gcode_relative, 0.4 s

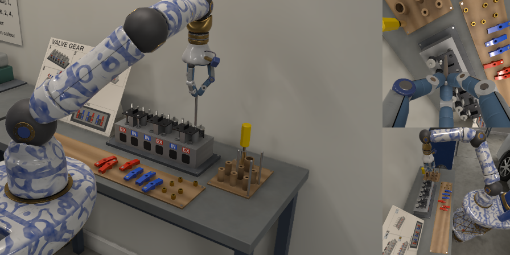R 546 -150 252, 0 -1 -100, -55 83 -1, 2, tips 0 -10 146, 8 5 146, -7 4 146. Base. Camera -567 -798 737, 78 46 -43, 52 -85 4

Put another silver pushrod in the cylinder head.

G91 G1 X-3.6 Y109.4 Z12.4 A0.0 B0.2 C10.7 S0.0
